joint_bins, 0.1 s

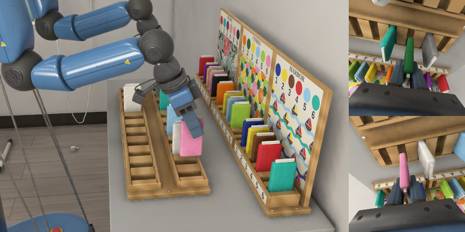R joints 19 2 109 8 -87 -17, 513 -331 960, 42 0 -91, 1 100 0, 20. L joints -28 6 106 -11 -89 26, 510 34 968, 42 0 -91, 1 100 0, 20. Torso joints 782. Base. Camera 311 -1162 1412, 16 88 -44, 99 -16 3

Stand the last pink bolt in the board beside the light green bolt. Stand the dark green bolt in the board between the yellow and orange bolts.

124 138 122 126 124 132 0 129 138 129 128 118 125 0 128 128 128 128
